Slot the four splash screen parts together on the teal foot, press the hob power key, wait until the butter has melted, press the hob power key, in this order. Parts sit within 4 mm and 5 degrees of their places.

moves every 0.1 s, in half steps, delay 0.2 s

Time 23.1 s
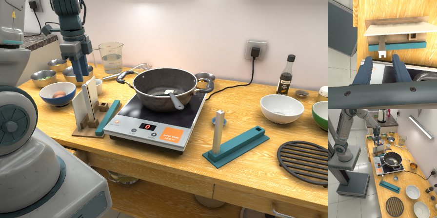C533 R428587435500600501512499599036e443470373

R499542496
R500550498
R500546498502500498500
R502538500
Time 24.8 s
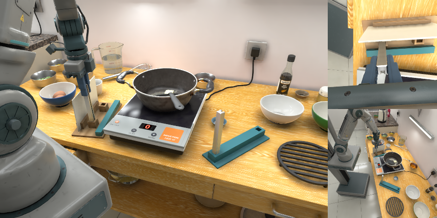C533 R428601435501600501512499599016e444475382

R506414501500502502500
R516404501500512502500
R528402498500522500500
R540410498500530500500
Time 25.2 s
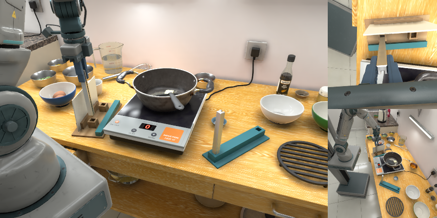C533 R429585435501600501514499599016e443470373

R550422496498534500500
R562434493498538500500
R570442494500538500500
R576450492500538500500
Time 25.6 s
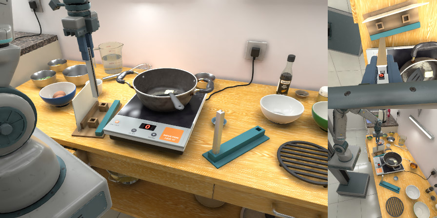C533 R438567434501600500536499593016e439464360

R580456492500538500500
R584464491500538498500
R586470490500538498500
R588476490500538500500
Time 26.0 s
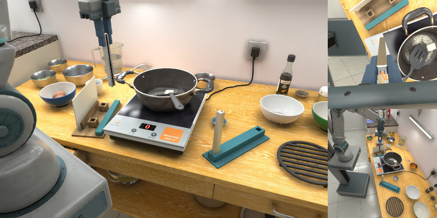C533 R454557432500600500560499580016e438463355

R590480490500538500500
R590484490498538500500
R590488490498538500500
R590492490500538498500
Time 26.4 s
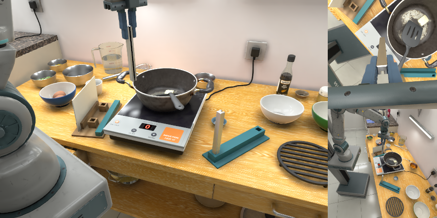C533 R472552430501600500580499560016e442463354

R589494488500538498500
R589496488500538500500
R592498491500538500500
R592500489500538500500
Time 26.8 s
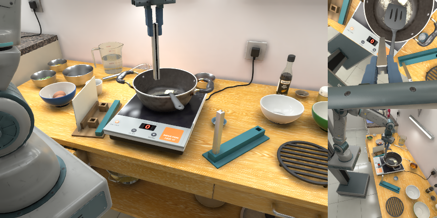C533 R491550428500600500594500535016e448465356

R590502490500538498500
R590502490500538498500
R590504490500538500500
R590508490500538500500
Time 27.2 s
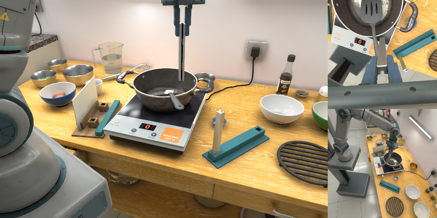C533 R511550426500600499600500507016e457469360

R590510490500538498500
R588512490500538498500
R588516490500538500500
R588520490500538500500
